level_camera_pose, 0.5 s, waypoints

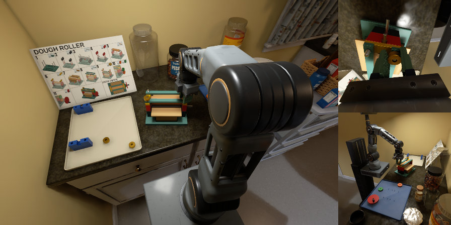R 72 459 454, 0 100 0, 37 0 -93, 25. Base. Camera 602, 0 78 63, 100 0 0
R518615364500600500537500407025 B500500500

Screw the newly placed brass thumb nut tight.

R518615364500600500487500401000
